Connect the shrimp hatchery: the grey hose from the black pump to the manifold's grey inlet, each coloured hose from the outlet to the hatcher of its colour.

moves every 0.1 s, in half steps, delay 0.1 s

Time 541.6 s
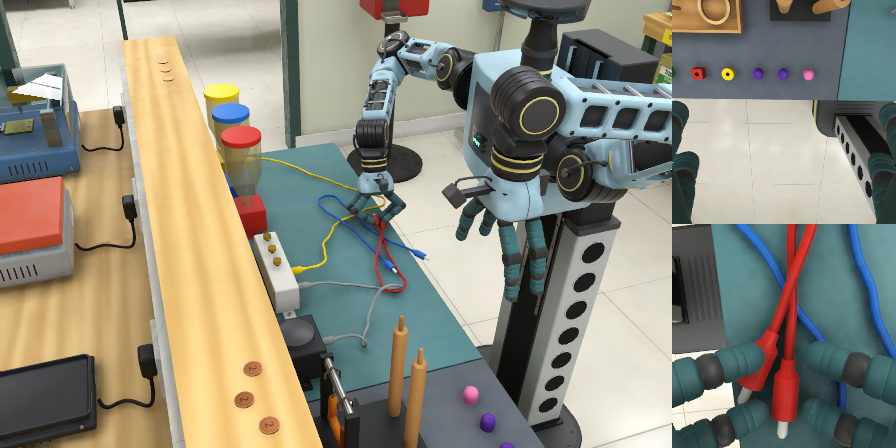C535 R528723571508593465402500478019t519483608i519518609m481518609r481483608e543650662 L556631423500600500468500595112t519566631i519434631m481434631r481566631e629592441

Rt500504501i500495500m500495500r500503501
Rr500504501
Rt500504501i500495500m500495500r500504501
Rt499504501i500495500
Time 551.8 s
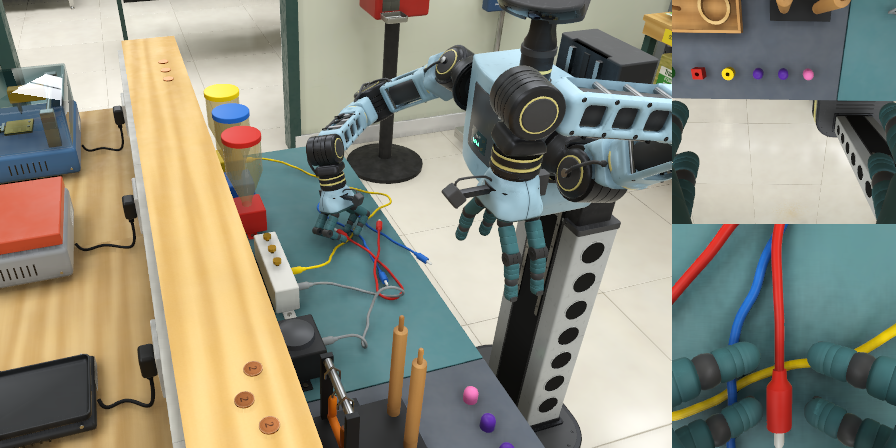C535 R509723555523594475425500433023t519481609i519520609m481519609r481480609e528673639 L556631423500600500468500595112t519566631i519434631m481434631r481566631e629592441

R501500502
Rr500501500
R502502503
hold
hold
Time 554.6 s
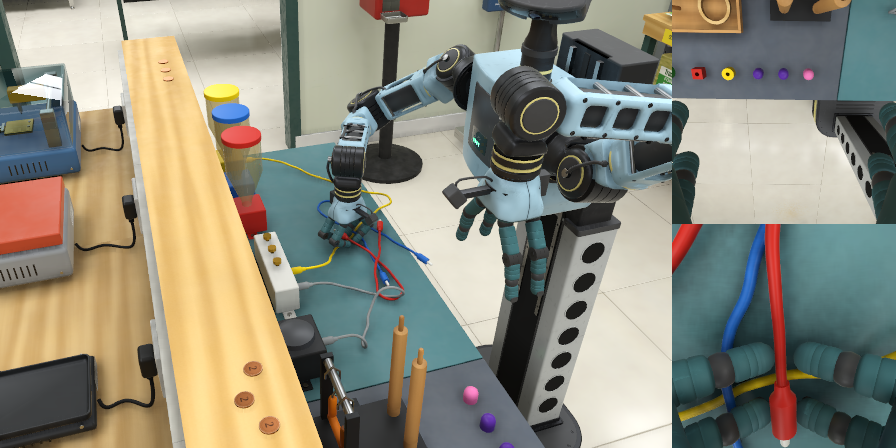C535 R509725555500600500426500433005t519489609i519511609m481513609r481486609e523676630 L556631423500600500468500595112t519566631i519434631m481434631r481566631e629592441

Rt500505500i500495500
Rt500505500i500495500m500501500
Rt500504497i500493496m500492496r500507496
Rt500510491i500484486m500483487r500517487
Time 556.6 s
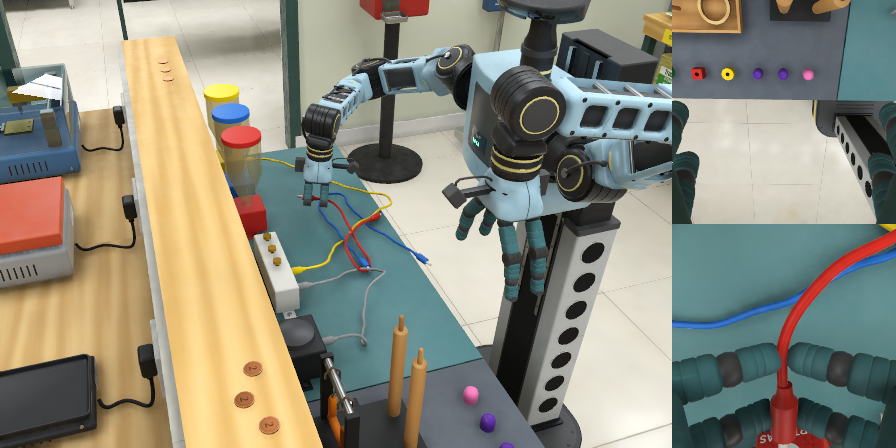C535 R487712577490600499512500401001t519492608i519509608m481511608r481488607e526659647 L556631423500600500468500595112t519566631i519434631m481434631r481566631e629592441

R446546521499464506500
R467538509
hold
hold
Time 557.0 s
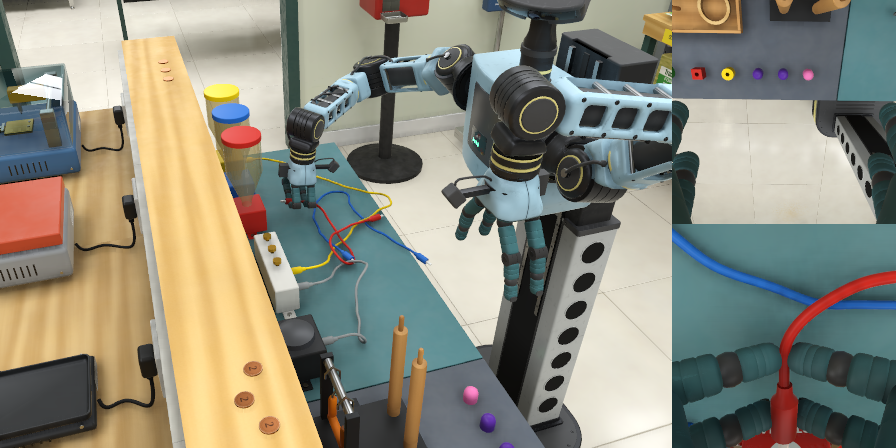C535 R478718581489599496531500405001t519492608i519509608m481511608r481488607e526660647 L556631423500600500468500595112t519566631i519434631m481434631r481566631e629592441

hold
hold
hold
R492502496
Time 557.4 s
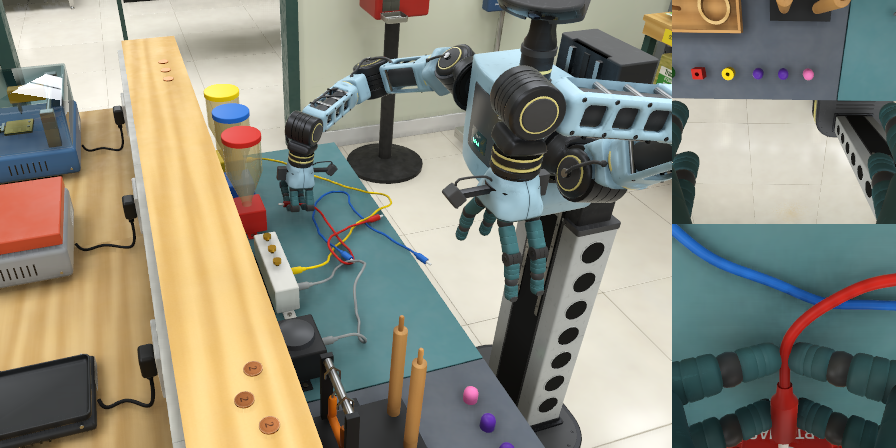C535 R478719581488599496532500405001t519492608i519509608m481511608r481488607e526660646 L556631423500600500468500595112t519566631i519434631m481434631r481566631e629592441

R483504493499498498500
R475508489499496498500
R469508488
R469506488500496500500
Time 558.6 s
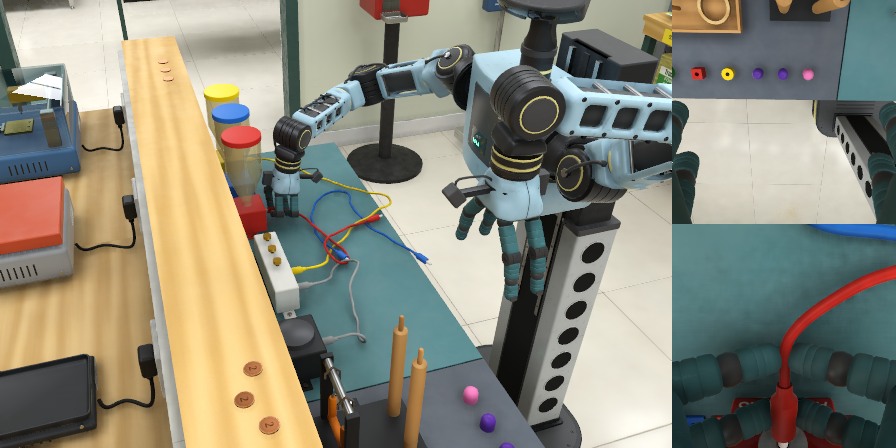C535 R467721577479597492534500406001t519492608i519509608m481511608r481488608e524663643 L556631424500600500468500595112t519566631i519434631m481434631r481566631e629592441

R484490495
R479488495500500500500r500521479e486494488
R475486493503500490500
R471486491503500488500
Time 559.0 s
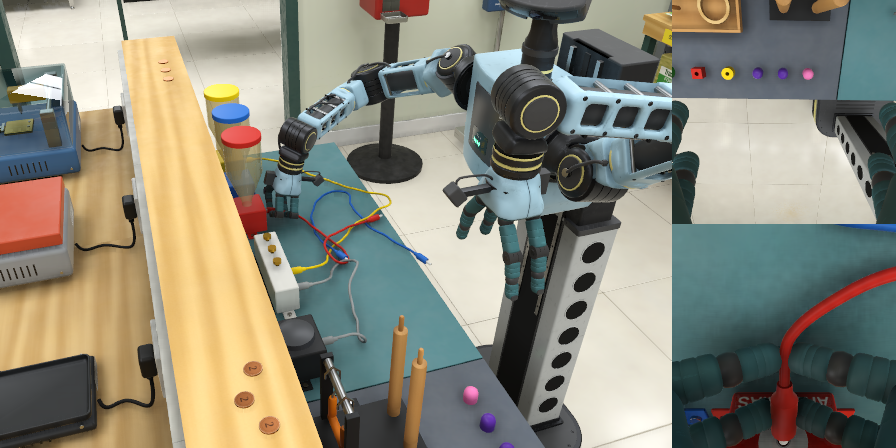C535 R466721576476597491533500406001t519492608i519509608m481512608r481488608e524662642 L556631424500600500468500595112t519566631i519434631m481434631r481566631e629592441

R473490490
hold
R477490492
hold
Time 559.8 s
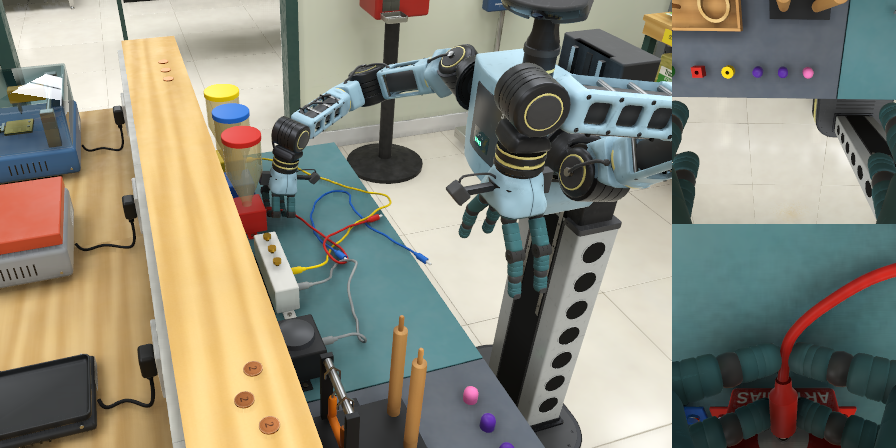C535 R466721576480598493533500406001t519492608i519509608m481511608r481488608e522663640 L557631424500600500468500595112t519566631i519434631m481434631r481566631e629592441

R471492491t500518481i500475469m500476470r500525470
hold
R471490491m500476470
Ri500475469
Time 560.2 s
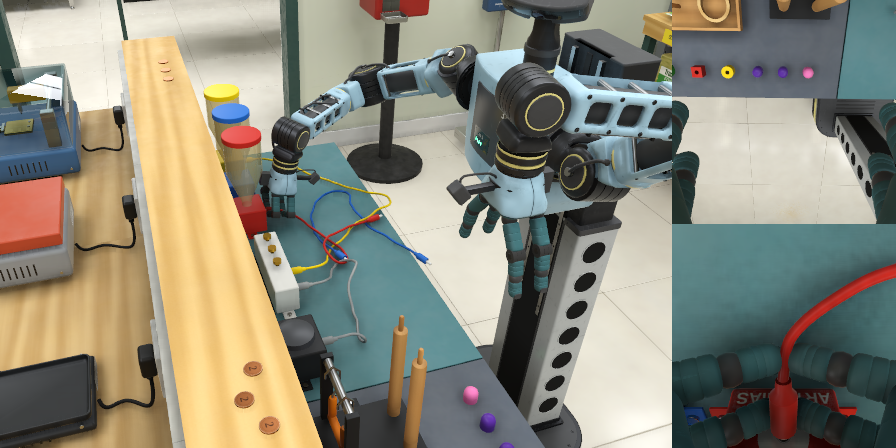C535 R465721576480598493533500406000t519492607i519509607m481511608r481489608e522663640 L557631424500600500468500595112t519566631i519434631m481434631r481566631e628592441

hold
Rt500518482
Rm500477471
Rr500523472
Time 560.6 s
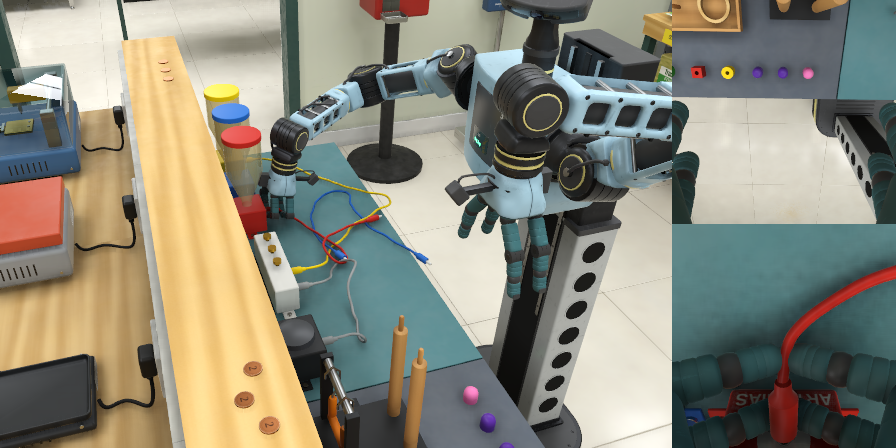C535 R465722576480598493533500406000t519492607i519509607m481509608r481491607e522663640 L557631424500600500468500595112t519566631i519434631m481434631r481566631e629592441

hold
Rm500479472r500520474
Rt500518483i500474470m500481474r500519475
R481474491
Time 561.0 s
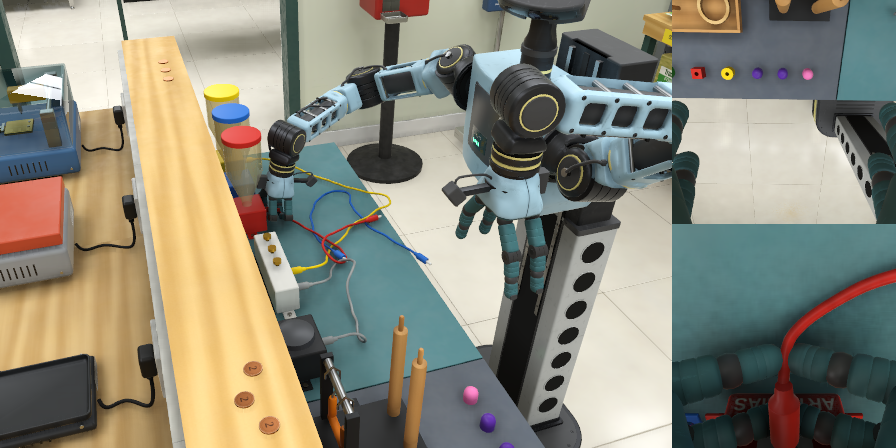C535 R464723576481598493533500406000t519493606i519509607m481505607r481495607e521663639 L556631424500600500468500595112t519566631i519434631m481434631r481566631e629592441

R479474491
Rm500480472r500519473
R477476489
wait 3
R476476490
R473476490
hold
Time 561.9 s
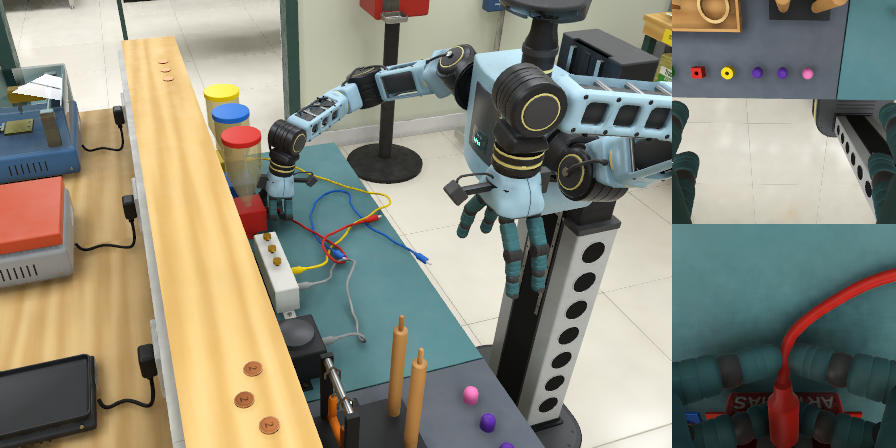C535 R464723576481598493533500406000t519493606i519509607m481505608r481495607e521663639 L556631424500600500468500595112t519566631i519434631m481434631r481566631e629592441

hold
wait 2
R470476489
R469476488
hold
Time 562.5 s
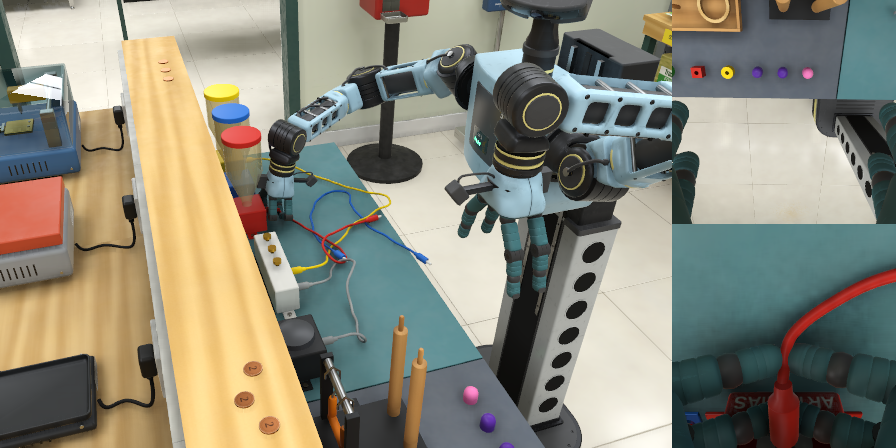C535 R464723576481598493533500406000t519493606i519509607m481505607r481495607e521664639 L557631424500600500468500595112t519566631i519434631m481434631r481566631e629592441

R498502497500500500500
hold
hold
R495498496m500481473
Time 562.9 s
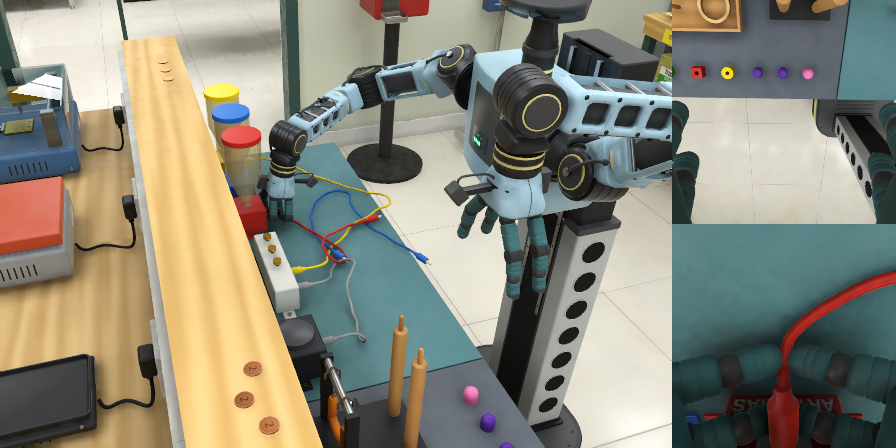C535 R464724576481598493533500406000t519493606i519509607m481504607r481495606e522663639 L556631424500600500468500595112t519566631i519434631m481434631r481566631e629592441

Rr500519475
R500500500
hold
hold
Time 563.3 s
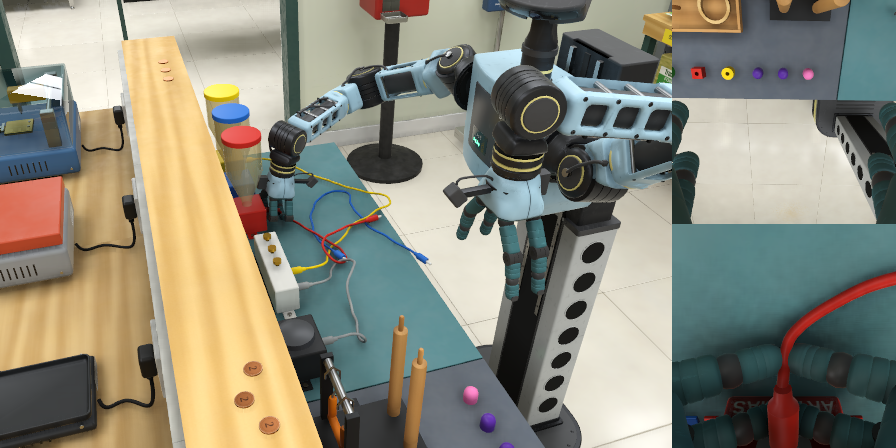C535 R465724576481598493533500406000t519493606i519509607m481504607r481495606e522663640 L556631424500600500468500595112t519566631i519434631m481434631r481566631e629592441

hold
R501500502
hold
hold
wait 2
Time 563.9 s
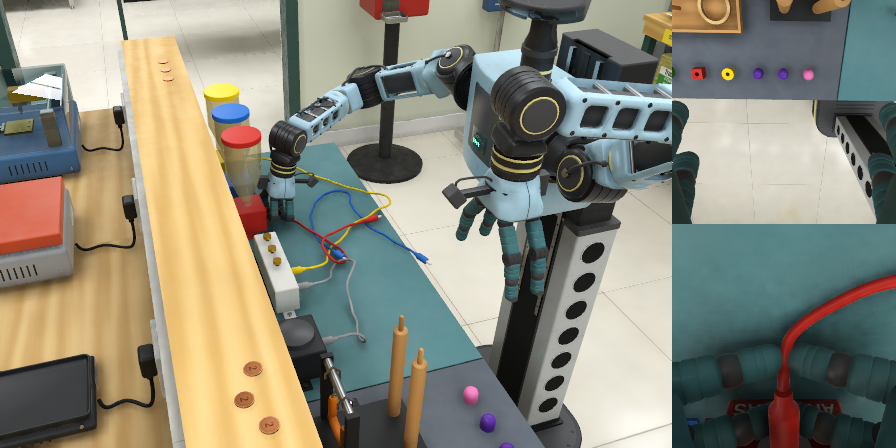C535 R465724576482598493533500406000t519493606i519509607m481504607r481495606e522663640 L556632423500600500468500595112t519566631i519434631m481434631r481566631e629592441

R501500502500500500500
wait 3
Rt500517484i500475472m500482476r500518477
Rt500509492i500484485m500490487r500510488
Rt500495500i500501498m500506499r500495499
Rt500488503i500511502m500515502r500486503
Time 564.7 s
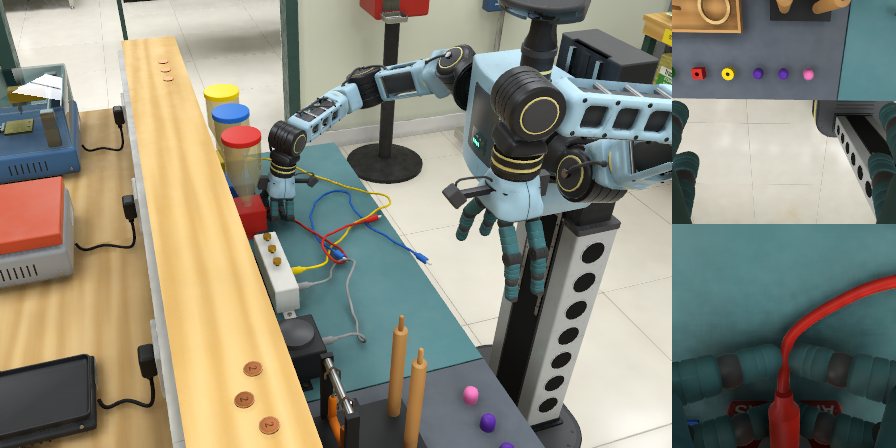C535 R465724576482598494533500406001t519492606i519509607m481505607r481495606e522663640 L556632423500600500468500595112t519566631i519434631m481434631r481566631e629592441

Rt500487504i500512503r500486503
Rt500491503
Rt500497500i500504501r500495501
R503498500
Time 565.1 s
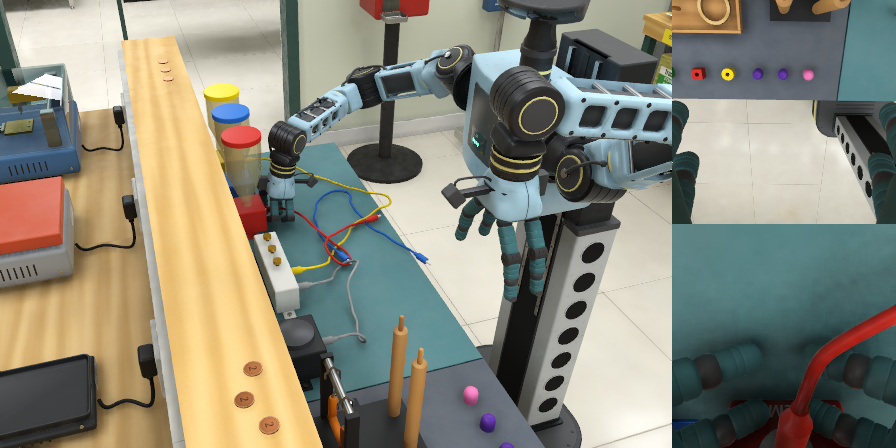C535 R465724576482598493533500406023t519480609i519520609m481518608r481481609e522663640 L556632423500600500468500595112t519566631i519434631m481434631r481566631e629592441

R500498500
R495496496t500501500
R491494494
hold
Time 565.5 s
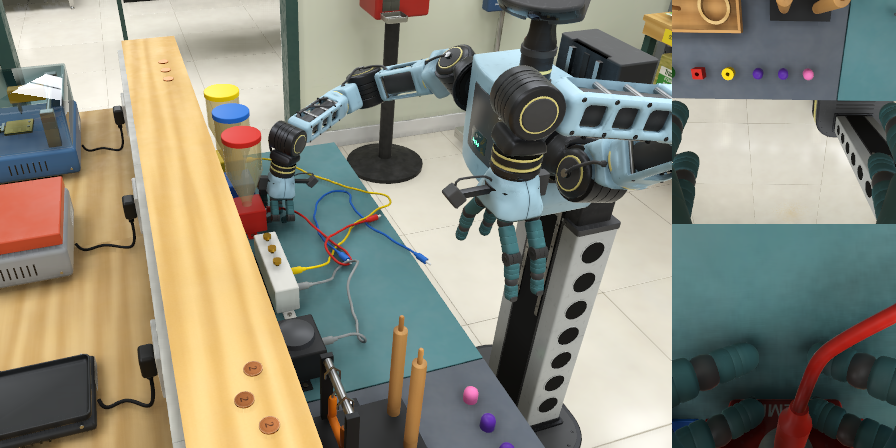C535 R464724576482598493533500406023t519480609i519520609m481519609r481480609e522663639 L556631424500600500468500595112t519566631i519434631m481434631r481566631e629592441

R499492498
R510486503502500499500
R522478506502502496500m500501501
R534472510503502493500
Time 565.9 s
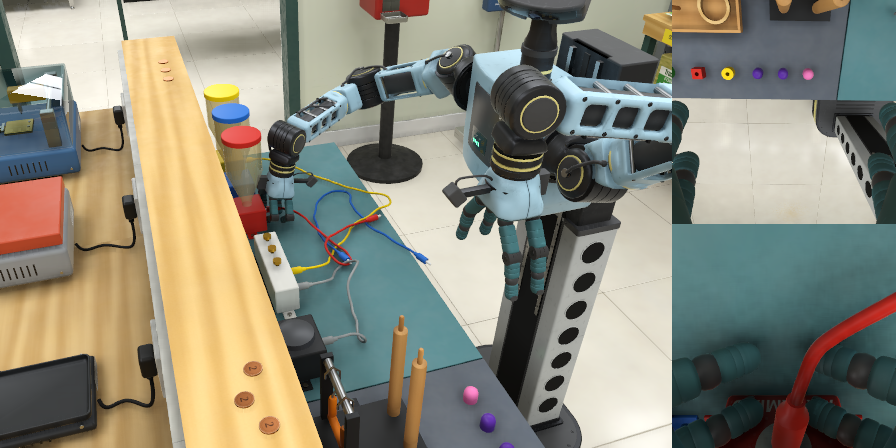C535 R465723576482598494533500406023t519481609i519520609m481519609r481480609e522663640 L556631424500600500468500595112t519566631i519434631m481434631r481566631e629592441

R535474511503502493500
R527482510
hold
R507496503
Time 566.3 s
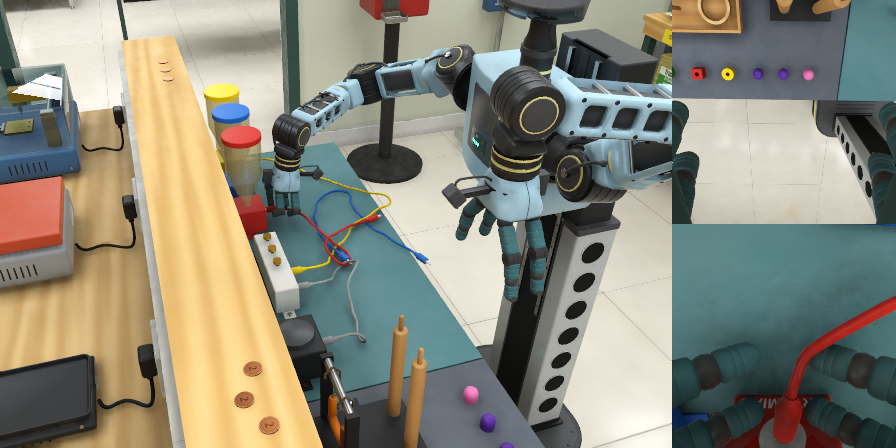C535 R469719577485599495532500405023t519481609i519520609m481520609r481480609e523662642 L556631424500600500468500595112t519566631i519434631m481434631r481566631e629592441

hold
hold
hold
Rt500505501i500495500m500495500r500505500
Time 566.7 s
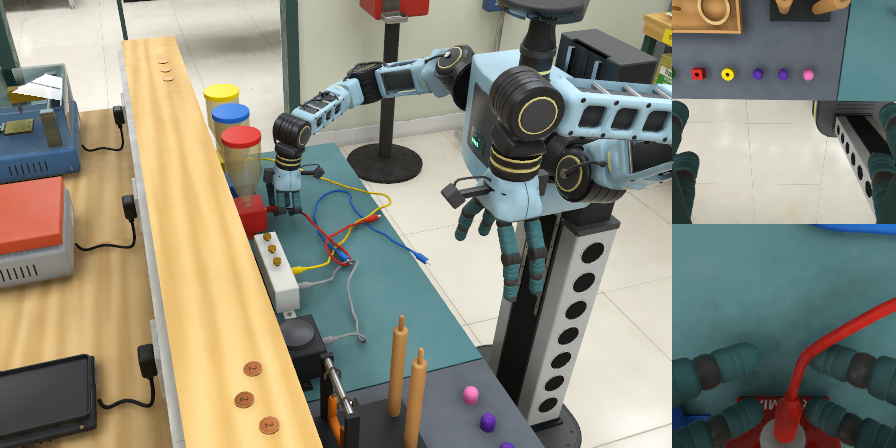C535 R469719577485599495532500405023t519481609i519520609m481520609r481480609e523661642 L556631423500600500468500595112t519566631i519434631m481434631r481566631e629592441

hold
Rt500505500i500495500m500495500r500505500
Rt500505500i500495500m500495500r500505500
Rt500505499i500494499m500500499r500505500
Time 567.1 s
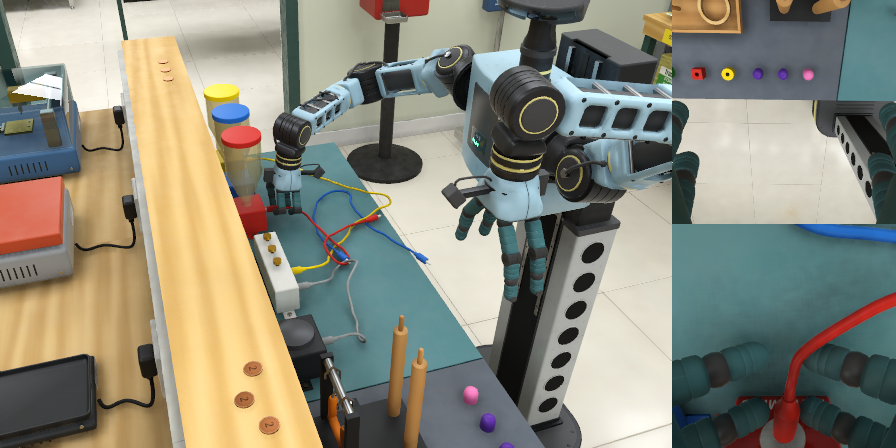C535 R470719577485599495532500405014t519486609i519516610m481516610r481485609e523661642 L556631423500600500468500595112t519566631i519434631m481434631r481566631e629592441

Rt500505500i500494499m500501499r500505500
Rt500505500i500494499r500499500
Rt500505500i500494499
Rt500505500i500494499r500499499
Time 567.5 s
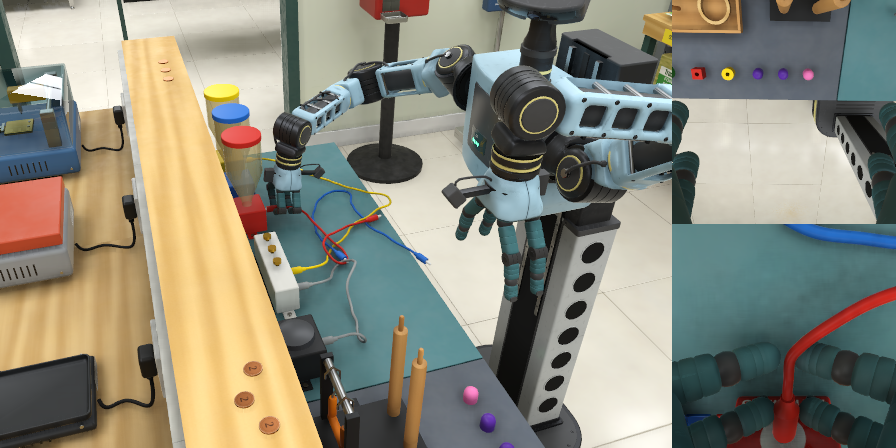C535 R470719577485599495532500405003t519492609i519511610m481516609r481486610e523661642 L556631424500600500468500595112t519566631i519434631m481434631r481566631e629592441

Rt500505500i500499499
Rt500507494i500488490m500489493r500512492
Rt500514485i500476476m500478481r500522480
Rt500518477i500471462m500473469r500527468
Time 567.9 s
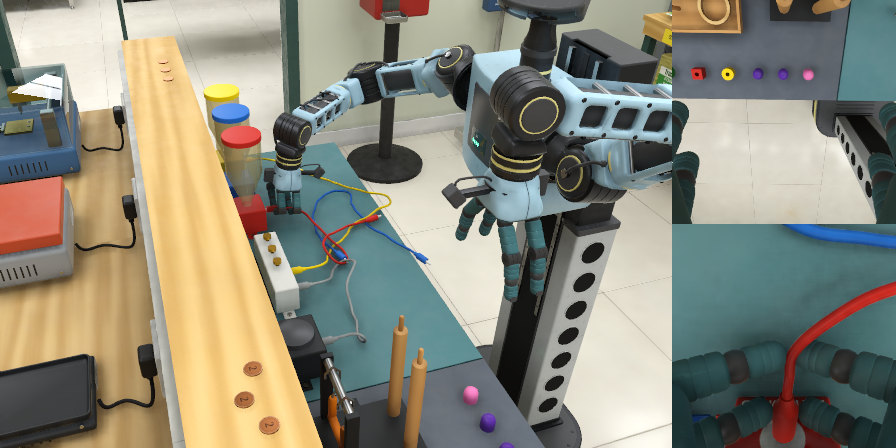C535 R470719577485599495532500405001t519494610i519512611m481514608r481488608e523661642 L556631423500600500468500595112t519566631i519434631m481434631r481566631e629592441

hold
R503498500500500500500t500518480i500472465m500475471r500525470
hold
hold
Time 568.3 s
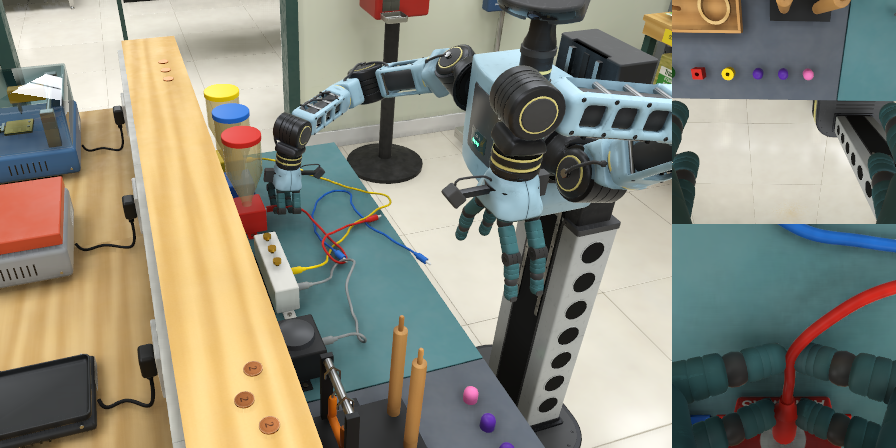C535 R470719577485599495532500405000t519495608i519510609m481513607r481489608e523661642 L556631423500600500468500595112t519566631i519434631m481434631r481566631e629592441

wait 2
R494498499
R488498497
R478498494
R474498492
R474500492
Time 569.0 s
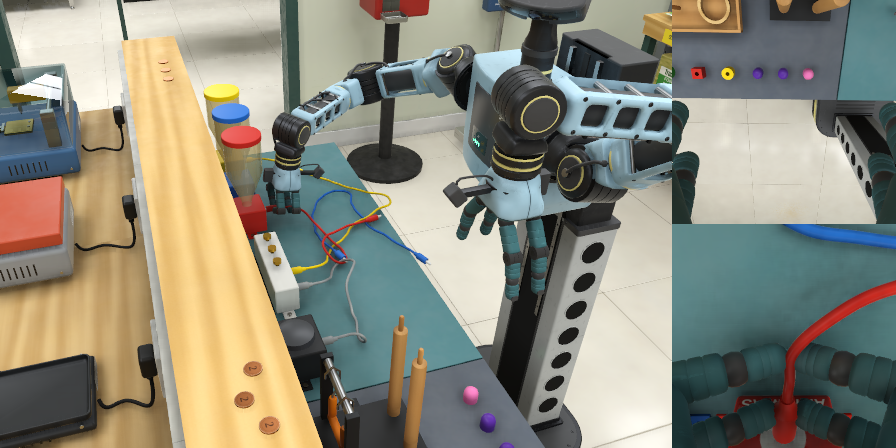C535 R469719577486599495532500405000t519495608i519511609m481512607r481489608e522662641 L557631424500600500468500595112t519566631i519434631m481434631r481566631e629592441

hold
hold
hold
hold
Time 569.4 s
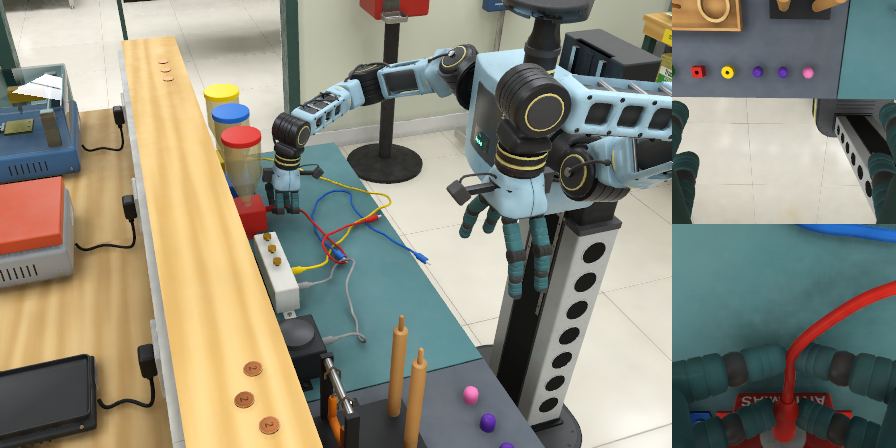C535 R469719577485599495532500405000t519495608i519511609m481512607r481489608e522662640 L557631424500600500468500595112t519566631i519434631m481434631r481566631e629592441

hold
R475498493
R474498492
hold
R474500492
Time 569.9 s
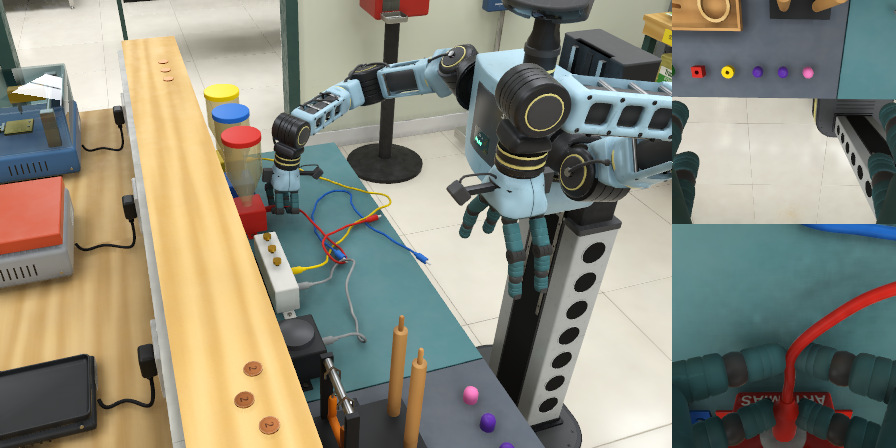C535 R468719577484599495532500405000t519495608i519511609m481512607r481489608e522662640 L557631424500600500468500595112t519566631i519434631m481434631r481566631e628592441

hold
hold
R475500493500500497500
hold
hold
R474498492
R471498491
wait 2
R471500491
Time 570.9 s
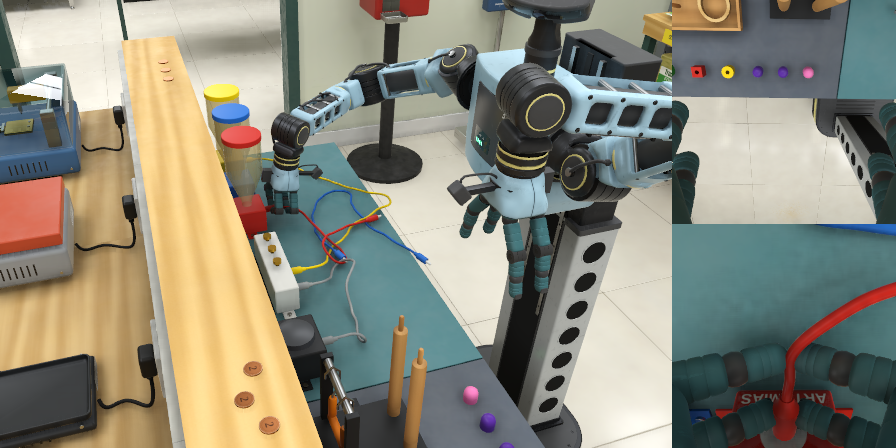C535 R468719577484599495532500405000t519495608i519511609m481512607r481489608e521662640 L557631424500600500468500595112t519566631i519434631m481434631r481566631e628592441

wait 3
R471500491
R470500489
hold
R476498490
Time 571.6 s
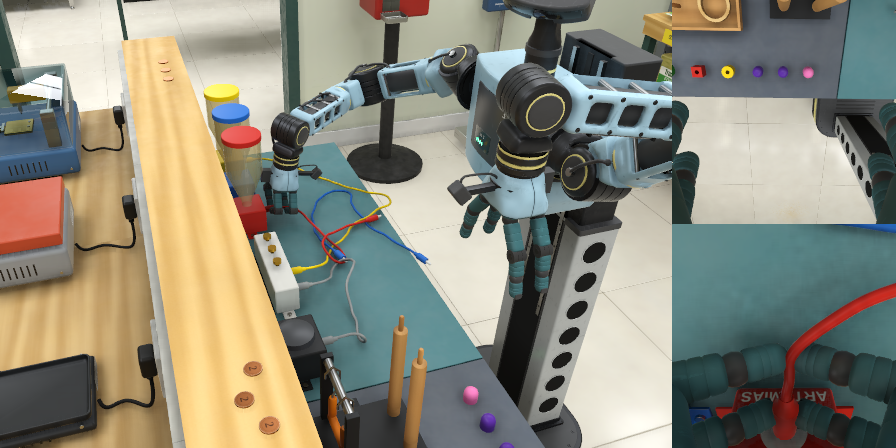C535 R467719577484599495532500405000t519495608i519510609m481512607r481489608e521663639 L557631424500600500468500595112t519566631i519434631m481434631r481566631e628592441

Rm500476472
hold
hold
R485496493
R495496496
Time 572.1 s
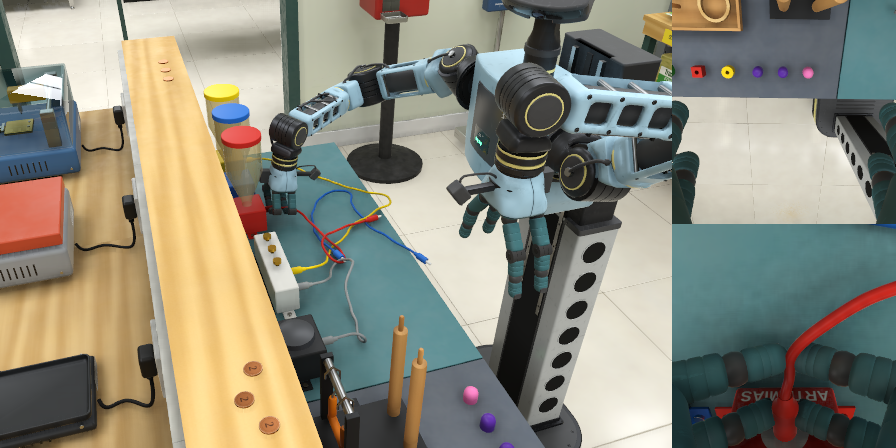C535 R467719577484599495532500405000t519495608i519510609m481512607r481489608e521663639 L557631424500600500468500595112t519566631i519434631m481434631r481566631e628592441

R500496497r500525469
R503496498
R503496498
hold
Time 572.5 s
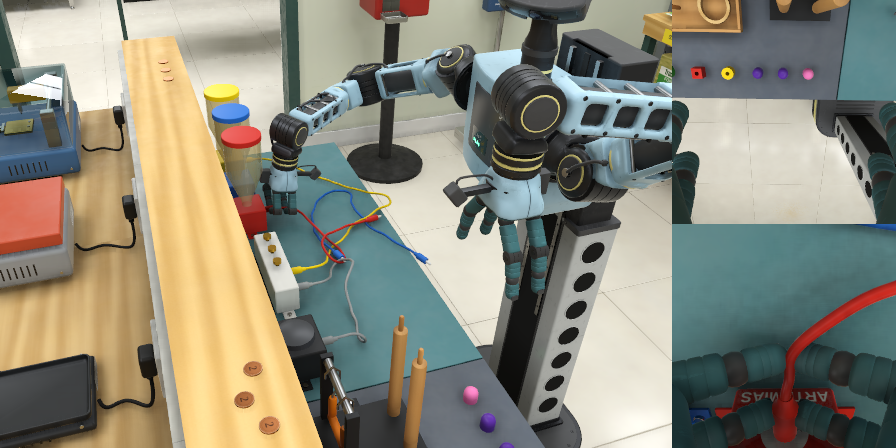C535 R467719577485599495532500405000t519495608i519510609m481512607r481489608e522662640 L556631424500600500468500595112t519566631i519434631m481434631r481566631e629592441

hold
hold
R503498500500500500500
hold
hold
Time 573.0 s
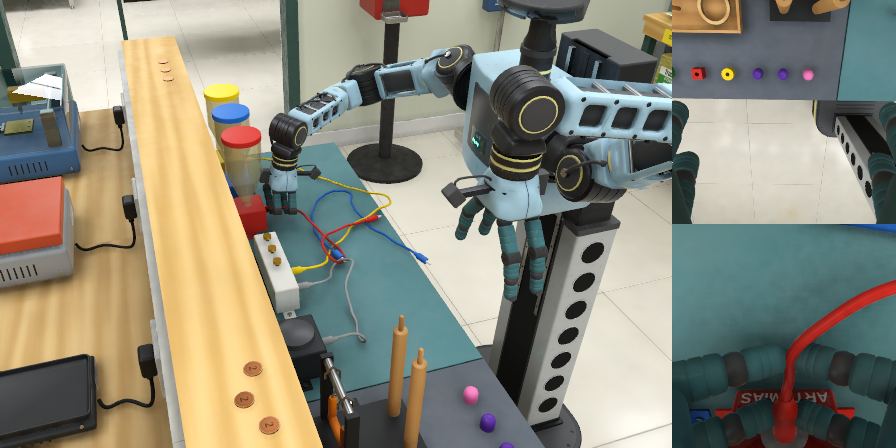C535 R467719577485599495531500405000t519495608i519510609m481512607r481489608e522662640 L556631424500600500468500595112t519566631i519434631m481434631r481566631e629592441

hold
R503498500t500518481i500473466
Rt500513487i500476475m500479480r500521478
Rt500497498i500493493m500494495r500506494
R503496500t500481504i500512502m500511504r500488503
Rt500478505i500518503m500516505r500483504
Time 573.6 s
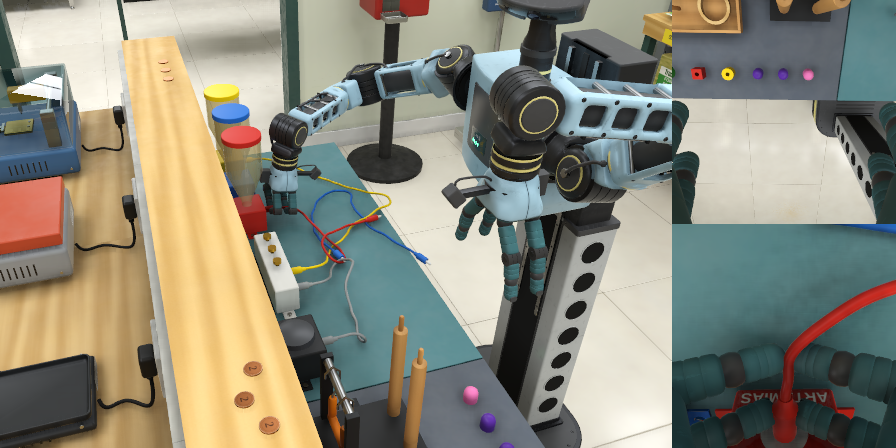C535 R467719577485599495531500405005t519490607i519511608m481514607r481486608e522662641 L556631423500600500468500595112t519566631i519434631m481434631r481566631e629592441

Rt500480504i500521504m500518505r500482504
Rt500492501i500513502m500510503r500489502
R500500500i500504501m500503501r500497501
hold
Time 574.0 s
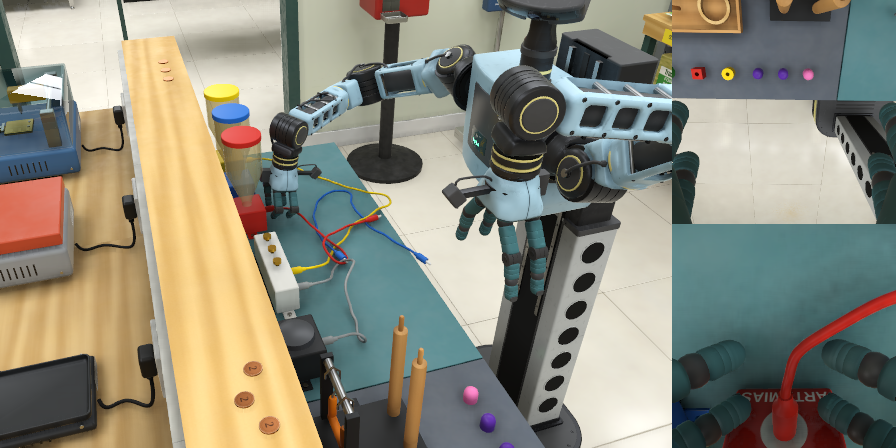C535 R467719577485599495532500405039t519473612i519528612m481528612r481472612e522662641 L556631424500600500468500595112t519566631i519434631m481434631r481566631e629592441

hold
R503498500
R507484503
R514464505
R532442504500516497500
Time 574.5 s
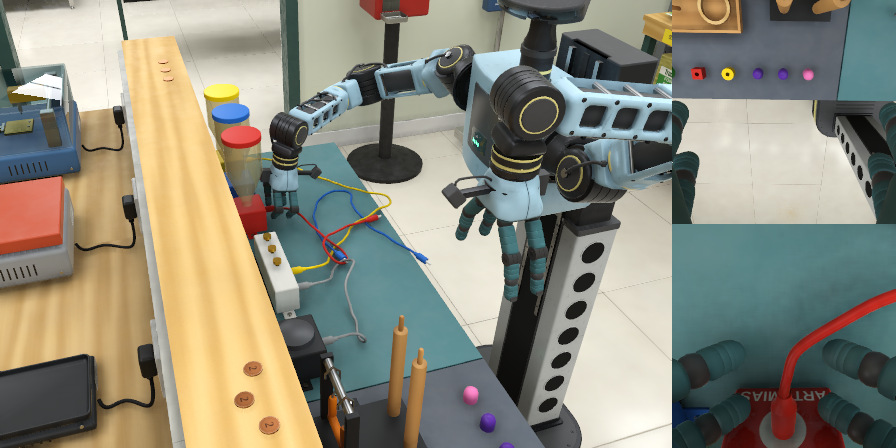C535 R468716577485599495531500405039t519473612i519528612m481528612r481472612e522661641 L556631423500600500468500595112t519566631i519434631m481434631r481566631e629592441

R550428501500538497500
R566436492501566494500
R574452486501588494500
R576468479500602493500
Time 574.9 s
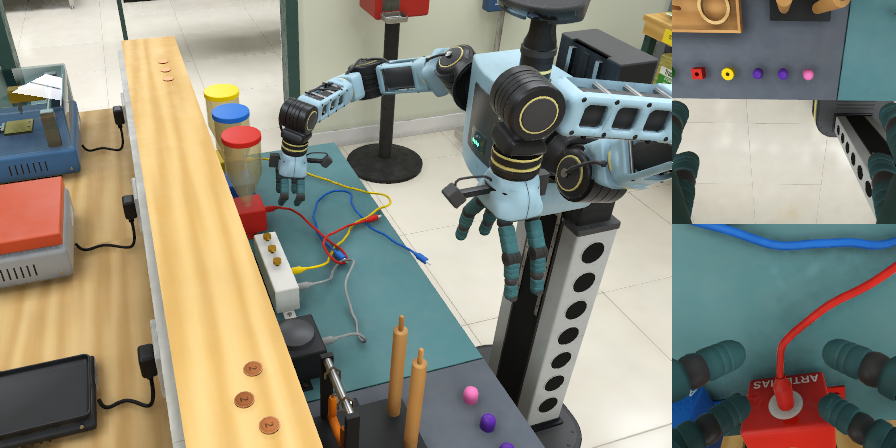C535 R476708576486599499505500400039t519473612i519528612m481528612r481472612e522659643 L556631424500600500468500595112t519566631i519434631m481434631r481566631e629592441

R577480477500610493500
R574486476500612493500
R572492477497612492500
R569496480495612494500e493510483
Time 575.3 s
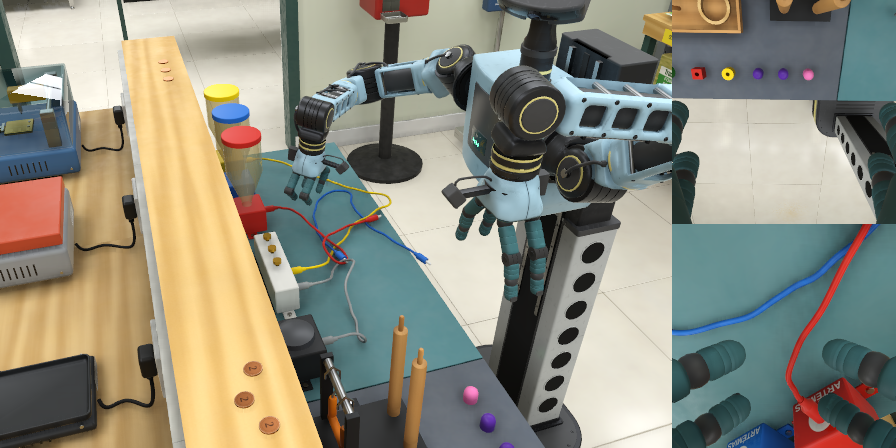C535 R488705573491599506449500414039t519473612i519528612m481528612r481472612e521663640 L556631423500600500468500595112t519566631i519434631m481434631r481566631e629592441

R566498482495612494500e493500490
R564502483496614495500
R563506484495614496500e499498498
R562510487493614497500e504500505
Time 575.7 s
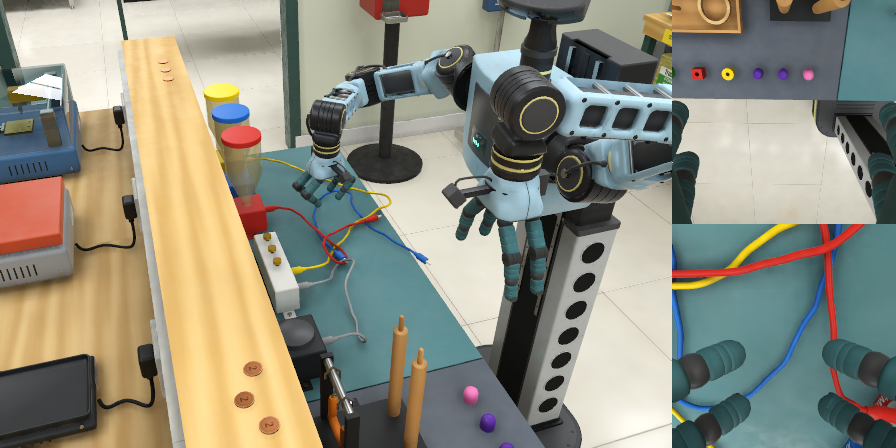C535 R498705570497600507409500458039t519473612i519528612m481528612r481472612e521663638 L556631423500600500468500595112t519566631i519434631m481434631r481566631e629592441

R562512490493612497500
R560514494492612499500
R559516497493612500500
R556518499494606502500
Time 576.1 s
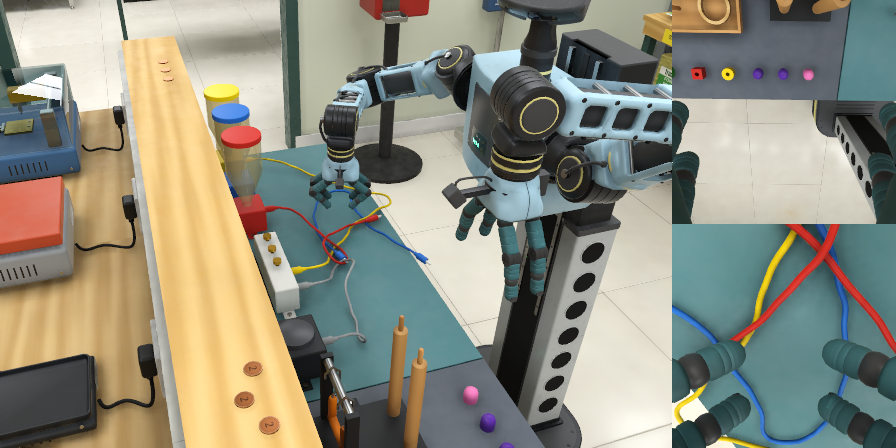C535 R507707568501600504401500516039t519473612i519528612m481528612r481472612e523664640 L556631423500600500468500595112t519566631i519434631m481434631r481566631e629592441

R553516499494596502500
R543514501496580501500
R534510503496562501500
R522506504498540501500
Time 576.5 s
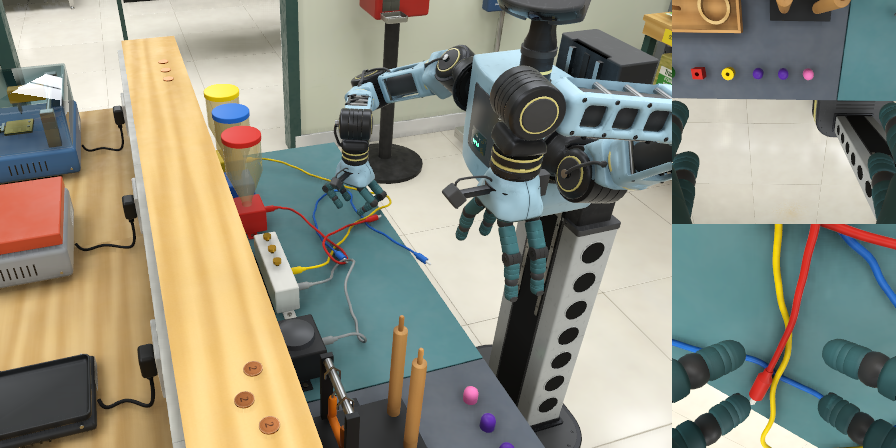C535 R515710568501600500421500561039t519473612i519528612m481528612r481472612e526666642 L556631423500600500468500595112t519566631i519434631m481434631r481566631e629592441

R514504502500522500500
hold
hold
hold
